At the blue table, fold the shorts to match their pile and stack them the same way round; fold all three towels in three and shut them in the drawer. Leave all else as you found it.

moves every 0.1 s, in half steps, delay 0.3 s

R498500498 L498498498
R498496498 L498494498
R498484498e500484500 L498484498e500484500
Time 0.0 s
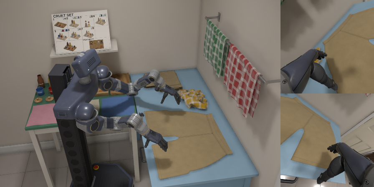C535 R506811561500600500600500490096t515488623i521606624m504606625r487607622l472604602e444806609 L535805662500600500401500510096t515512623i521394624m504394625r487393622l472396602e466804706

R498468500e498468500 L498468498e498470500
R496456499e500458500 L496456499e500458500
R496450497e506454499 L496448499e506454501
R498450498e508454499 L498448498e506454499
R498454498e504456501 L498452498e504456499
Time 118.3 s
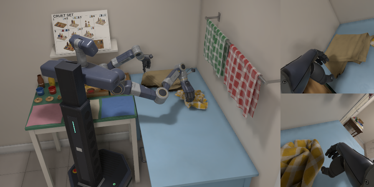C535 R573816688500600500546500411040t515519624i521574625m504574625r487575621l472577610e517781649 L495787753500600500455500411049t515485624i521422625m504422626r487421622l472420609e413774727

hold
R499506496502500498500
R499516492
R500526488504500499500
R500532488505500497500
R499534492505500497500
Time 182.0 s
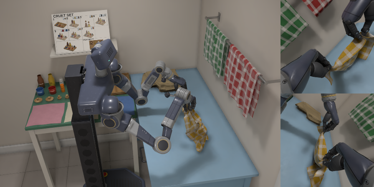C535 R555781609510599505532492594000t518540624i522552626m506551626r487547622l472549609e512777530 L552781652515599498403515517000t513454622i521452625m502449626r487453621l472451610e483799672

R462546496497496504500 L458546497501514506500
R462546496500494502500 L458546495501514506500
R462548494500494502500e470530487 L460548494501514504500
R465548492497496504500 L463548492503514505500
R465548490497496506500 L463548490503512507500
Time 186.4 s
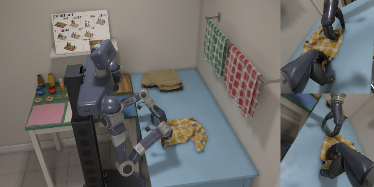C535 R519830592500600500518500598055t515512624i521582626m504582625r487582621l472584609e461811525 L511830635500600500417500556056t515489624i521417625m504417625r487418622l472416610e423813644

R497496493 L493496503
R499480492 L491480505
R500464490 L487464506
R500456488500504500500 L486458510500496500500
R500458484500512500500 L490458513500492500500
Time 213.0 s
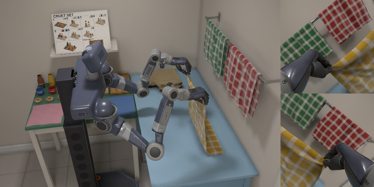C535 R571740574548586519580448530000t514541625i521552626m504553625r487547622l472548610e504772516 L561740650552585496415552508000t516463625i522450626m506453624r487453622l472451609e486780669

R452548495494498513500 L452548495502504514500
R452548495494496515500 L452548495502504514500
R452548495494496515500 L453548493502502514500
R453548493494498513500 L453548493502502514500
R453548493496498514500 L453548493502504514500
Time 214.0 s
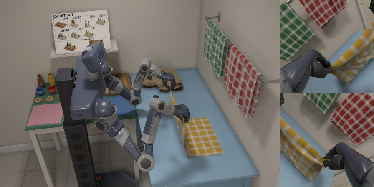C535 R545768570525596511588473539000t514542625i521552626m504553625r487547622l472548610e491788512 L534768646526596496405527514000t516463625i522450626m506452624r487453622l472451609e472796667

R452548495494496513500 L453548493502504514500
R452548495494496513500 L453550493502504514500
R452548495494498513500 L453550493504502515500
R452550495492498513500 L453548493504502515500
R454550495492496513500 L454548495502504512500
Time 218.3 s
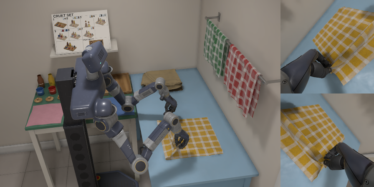C535 R541815568476597491590526535000t514542624i521553626m504553625r487547622l472548610e481799517 L532816644474597502404474509000t516462625i522450626m506452624r487453622l472451609e460805662

R518538503497504506500 L520538501501496504500
R518538503497504506500e510494504 L518538503501496504500
R512530500499504504500e508496501 L512530502499496504500
R506520499500502502500 L506520501499498504500
R502510500 L502510500
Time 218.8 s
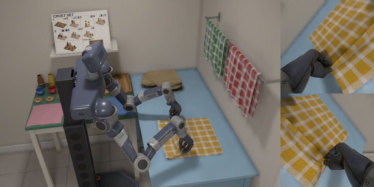C535 R547826568469594489589533530000t514542624i521553626m504553625r487547622l472548610e483798519 L539826645468595502405468505000t516462625i522450626m506452624r487453622l472451609e463804661

hold
L498498500500500498500
hold
hold
hold
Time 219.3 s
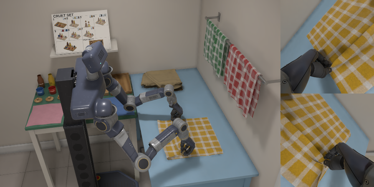C535 R548830568468594489589534529000t514542624i521553626m504553625r487547622l472548610e484798519 L540830645466594501406466504000t516462625i522450626m506452624r487453622l472451609e464803661

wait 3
R499500504500500498500t505531483i498481491m500493496r500503501l499503500 L497500493500500498500t503467483i497517491m499504497r500497500l499497500
R501502506501500496500t503509495i499498498m500505499r500511501l498513501 L498502490501500496500t501488494i499500499m499491501r499489501l498488501
R499502506503500492500t501485500i500515500m500518500r499522502l499524500 L497502491499500494500t499511499i500482500m499478502r500480501l499476501
R497500504504500490500t501477500i499519500m501516500r500522501l501524499 L496500497500500490500t499520500i499480500m500482501r500480500l500480500
R494500501504500486500t501474501i500518499m500516501r501513499l502514499 L494500499500500486500t500524501i499481499m500485500r501487499
R490500498504500485500t500487500m500507500r501508498l502507499 L490500498499500484500t500513501m500491500r500491499l502493499
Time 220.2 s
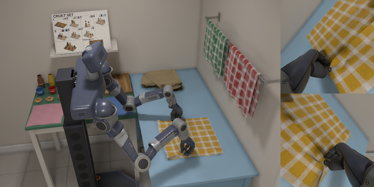C535 R549830569470595490590532529000t514542623i521555626m504556625r487554623l470556610e484798519 L540830643468595501405468504000t515460623i522446626m505447624r487446622l470443610e463804661

R488500498505500483500 L490500498499500482500t500504500
R488498500507500481500 L490498498499500480500i500499500
R488498500507500481500t500501500 L488498498499500480500t500499500
R488498498507500481500 L488498498499500480500
R488498498505500481500 L488498498499500480500
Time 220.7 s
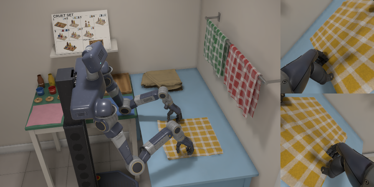C535 R547831569484598494594517530041t515519624i521575625m504574625r488575622l473577609e476803519 L539830643482598500402482504041t515482624i521426625m504426625r487426622l472424610e455808659

R488498500505500481500 L488498498501500480500
R488498500507500483500 L490500498501500480500
R490498498506500485500 L492500499499500482500
R490498498504500486500 L490498498498500486500
R490498498504500488500 L490498500500500488500
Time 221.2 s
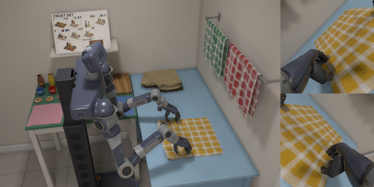C535 R545830569502600500595498531040t515519624i521575625m504574625r487575622l473577609e461810521 L537830642502600500400502504041t515481624i521426625m504425625r487426622l473423610e443813655

R492498499502500490500 L492498501499498492500
R494498499501500494500 L494498499501498496500
L496498499500500498500
hold
hold
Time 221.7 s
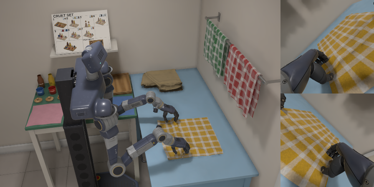C535 R544830569513599504594486531040t515519624i521575625m504574625r487575622l473577609e449814527 L536830642513599499401513503041t515481624i521426625m504425625r487426622l473423610e433815651

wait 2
R504500503500502498500 L504500501500500498500
R510502504501502496500 L508502501501498496500
R518500503503502494500e510496489 L514500500499498494500
R522498503503502492500e517494484 L518500501499498494500
R524500502501502494500e518494487 L524498504501498494500
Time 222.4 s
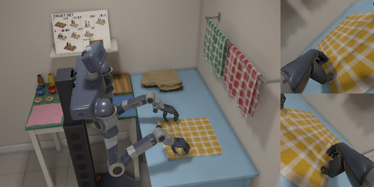C535 R544830569514599504594486530040t515519624i521575625m504574625r487575622l473577609e448814528 L536830642514599499401514504041t515481624i521426625m504425625r487426622l473423610e433815651

R524500502501502496500e522494489 L524498504501498494500
R524498504501502496500e522494487 L524498502
R524496504501502494500 L524498504499498496500
R524496502 L524498504499498494500
R524498500503500496500 L524498504501500494500
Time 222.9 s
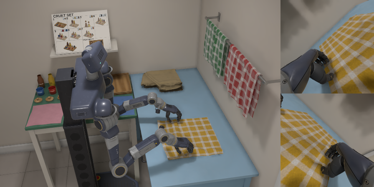C535 R551830570518598505594481528040t515519624i521575625m504574625r487575622l473577609e452813525 L542830643519598500402519502041t515481624i521426625m504425625r487426622l473423610e435815652

R524498502503500496500 L526498502501500496500
R524498504501502496500 L526498502501498496500
R524498504 L526498504
R524498502500500498500 L524498504
R524498502 L524498504
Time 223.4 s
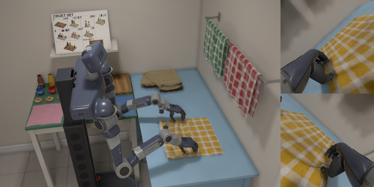C535 R559830571522597506594477527040t515519624i521575625m504574625r487575622l473577609e460810522 L550830643523597500403523501041t515481624i521426625m504425625r487426622l473423610e441813655

R524500502 L524498504
R526498502 L524498504
R526498502 L524498502
R524498502 L524500504
R522498501 L524498504
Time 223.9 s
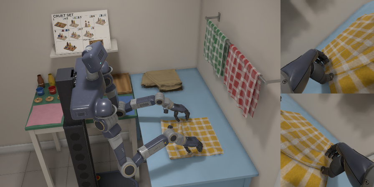C535 R565830571523597506593476527040t515519624i521575625m504574625r487575622l473577609e465808520 L557830644524597500403524500041t515481624i521426625m504425625r487426622l473423610e446812656

R518498503 L518498503
R514498502 L512498502
L506498501
hold
hold
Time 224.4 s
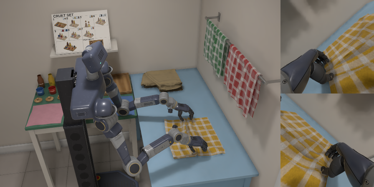C535 R572830572523597506593476527040t515519624i521575625m504574625r487575622l473577609e472805520 L564830645524597500403524500041t515481624i521426625m504425625r487426622l473423610e452810658

hold
hold
R498478500 L498480500
R498458500e518488489 L498460500
R496446501500500498500e518486487 L496444499500502502500
R494446501501500496500 L492438501
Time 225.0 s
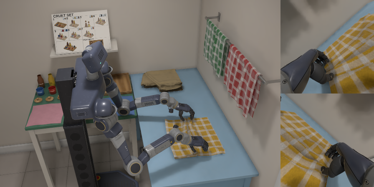C535 R573830572523597506593476526040t515519624i521575625m504574625r487575622l473577609e473805520 L565830645524597500403524500041t515481624i521426625m504425625r487426622l473423610e453809658

R487448504503502494500 L484438501499500504500
R477456506503502494500 L472442500499502506500e516488515
R464460511501502494500 L460446498
R453464513501502492500 L447448500501502504500
R445468516501502492500 L434454498501502506500
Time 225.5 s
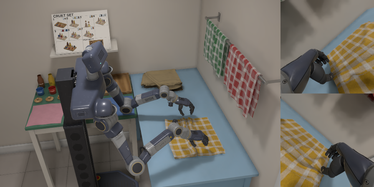C535 R572817572526596507593473526040t515519624i521575625m504574625r487575622l473577609e476803518 L563816645522597500403522501041t515481624i521426625m504425625r487426622l473423610e458807660

R438474519501502494500 L421458498499502508500
R430480523501500494500 L411466498499502508500
R425486525501500494500e448524520 L407472500501502506500
R436490520503502494500e453520519 L419480499
R453494513 L441490499499500504500
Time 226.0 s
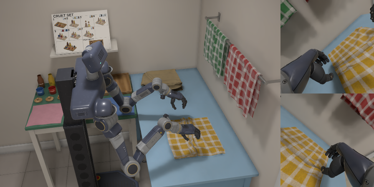C535 R559807576532594508591467523040t515519624i521575625m504574625r487575622l473577609e468807521 L547802645518598499402518503041t515481624i521426625m504425625r487426622l473423610e456808661

R475500506 L470496497
L490500498
hold
hold
hold
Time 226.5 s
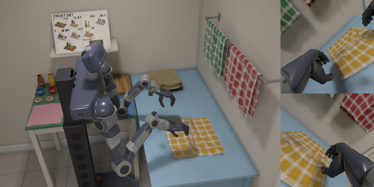C535 R545805581536593509590463522040t515519624i521575625m504574625r487575622l473577609e456812526 L529797645515599499401515503041t515481624i521426625m504425625r487426622l473423610e449811659

B494499500
B483498500
R494496499500500498500 L494496499 B472497500
B461496499
B452494499
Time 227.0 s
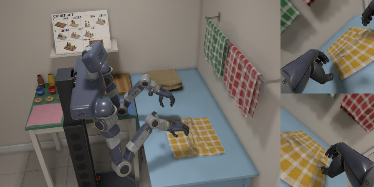C535 R545806581536593509590463522040t515519624i521575625m504574625r487575622l473577609e456812525 L529798644514599499401514503041t515481624i521426625m504425625r487426622l473423610e448811659

B445493499
B440493499
B437493499
B437492499
B438492499
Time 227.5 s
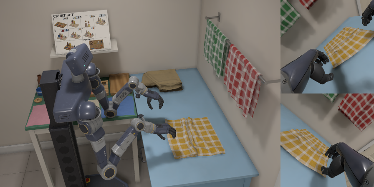C535 R522805575537593509590462522040t515519624i521575625m504574625r487575622l473577609e433812520 L506798638514599499401514504041t515481624i521426625m504425625r487426622l473423610e426811653

B441493499
B447494500
B455495500
B464496499
B475497499
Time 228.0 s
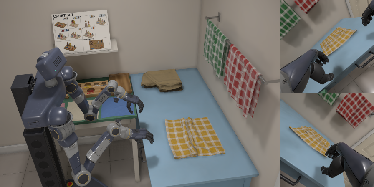C535 R488805566537593509590462522040t515519624i521575625m504574625r487575622l473577609e399812511 L473798629514599499401514504041t515481624i521426625m504425625r487426622l473423610e393811645

B486498500
hold
hold
hold
hold
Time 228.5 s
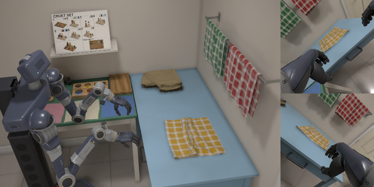C535 R471805561537593509590462521040t515519624i521575625m504574625r487575622l473577609e382812506 L455797625515599499401515504041t515481624i521426625m504425625r487426622l473423610e376811640

hold
hold
hold
hold
hold
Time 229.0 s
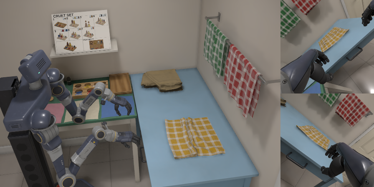C535 R472805561537593509590462521040t515519624i521575625m504574625r487575622l473577609e382812507 L456798625514599499401514504041t515481624i521426625m504425625r487426622l473423610e376811640

hold
Re497502508
Re488506522
Re485508532
Re485508532
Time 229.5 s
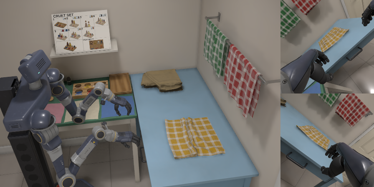C535 R472805561537593509590462521040t515519624i521575625m504574625r487575622l473577609e382812507 L456798625514599499401514504041t515481624i521426625m504425625r487426622l473423610e376811640

Re485506528
Re488504524
Re490504523
Re491504521
Re493502519
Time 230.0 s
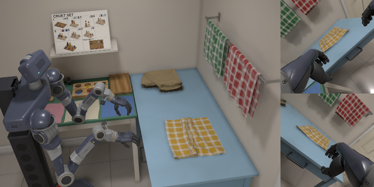C535 R472805561536593509590462521040t515519624i521575625m504574625r487575622l473577609e378814515 L456798625514599499401514504041t515481624i521426625m504425625r487426622l473423610e376810640

Re493502517
Re493502517
R493506503501500496500
R485524508501502492500
R476542510502504486500
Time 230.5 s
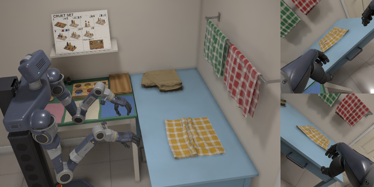C535 R472805561536593509590462521040t515519624i521575625m504574625r487575622l473577609e376815520 L456798625514599499401514504041t515481624i521426625m504425625r487426622l473423610e376811640

R471558518505504479500
R470566526506504475500
R473568528506504475500e426488484
R479564529506502477500e449488488
R485554528503502480500
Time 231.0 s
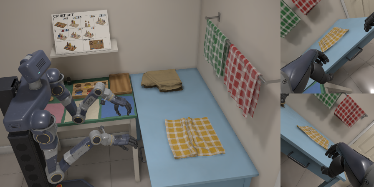C535 R468814564546588510586453519040t515519624i521575625m504574625r487575622l473577609e360815520 L456798625514599499401514504041t515481624i521426625m504425625r487426622l473423610e376811640

R490546525503504482500
R492544525505504481500
R494544525505502481500e509502491
R496544526503502480500e526506486
R505546531503502478500
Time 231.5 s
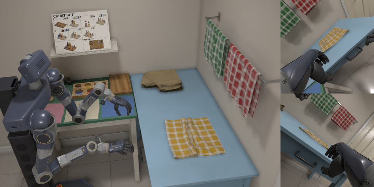C535 R463831572565576511574434513040t515519624i521575625m504574625r487575622l473577609e346813518 L456798625514599499401514504041t515481624i521426625m504425625r487426622l473423610e376811640

R514550539506504475500
R525552546506504473500
R531550547506502473500
R531538537503502478500
R522526526502502486500
